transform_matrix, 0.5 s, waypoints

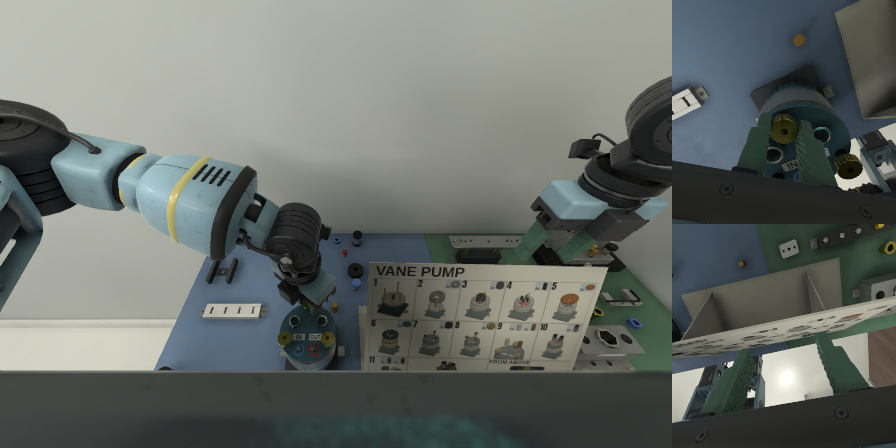R 324 -331 321, 0 0 -100, -1 -100 0, 60. L 319 56 158, 0 -1 -100, -62 -78 1, 25. Base. Head 0 46. Camera 93 -1 623, 70 0 -72, 0 -100 0
right matrix: 1.000 -0.012 -0.003 0.324 -0.012 -1.000 0.002 -0.331 -0.003 -0.002 -1.000 0.321; gripper: 0.060
left matrix: 0.783 -0.622 -0.005 0.319 -0.622 -0.783 -0.014 0.056 0.005 0.014 -1.000 0.158; gripper: 0.025
base: 0.000 0.000 0.000
head: 0.000 0.800

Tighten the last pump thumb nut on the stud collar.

right matrix: 1.000 -0.012 -0.003 0.324 -0.012 -1.000 0.002 -0.330 -0.003 -0.002 -1.000 0.321
left matrix: 0.190 -0.982 0.002 0.320 -0.982 -0.190 -0.013 0.056 0.013 0.001 -1.000 0.158; gripper: 0.040
